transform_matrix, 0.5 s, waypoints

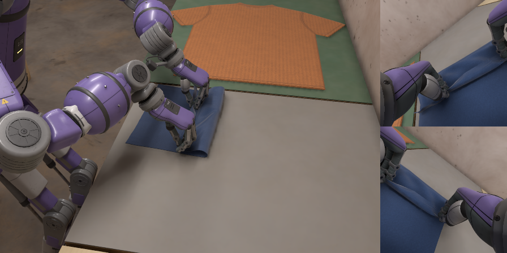R 498 -96 848, 4 0 -100, 100 -1 4, 0, tips 14 43 124, 22 52 126, 6 53 126, -12 47 122. L 506 80 848, 4 0 -100, -100 0 -4, 0, tips 15 -38 125, 21 -51 126, 3 -45 125, -13 -47 122. Base. Camera 652 -844 1508, -13 77 -62, 98 18 1
right matrix: 0.005 0.999 0.039 0.498 1.000 -0.005 0.001 -0.096 0.001 0.039 -0.999 0.848; gripper: 0.000; thumb: 0.014 0.043 0.124; index: 0.022 0.052 0.126; middle: 0.006 0.053 0.126; ring: -0.012 0.047 0.122
left matrix: 0.001 -0.999 0.036 0.506 -1.000 -0.001 0.002 0.080 -0.001 -0.036 -0.999 0.848; gripper: 0.000; thumb: 0.015 -0.038 0.125; index: 0.021 -0.051 0.126; middle: 0.003 -0.045 0.125; ring: -0.013 -0.047 0.122
base: 0.000 0.000 0.000

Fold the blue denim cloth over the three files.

right matrix: 0.037 0.999 0.031 0.487 0.999 -0.037 0.000 -0.095 0.001 0.031 -1.000 0.848; gripper: 0.057; thumb: 0.015 0.009 0.124; index: 0.021 0.085 0.126; middle: 0.004 0.084 0.126; ring: -0.014 0.084 0.123
left matrix: -0.035 -0.999 0.036 0.495 -0.999 0.035 0.000 0.081 -0.002 -0.036 -0.999 0.848; gripper: 0.058; thumb: 0.015 -0.007 0.125; index: 0.021 -0.087 0.126; middle: 0.005 -0.084 0.126; ring: -0.014 -0.084 0.123
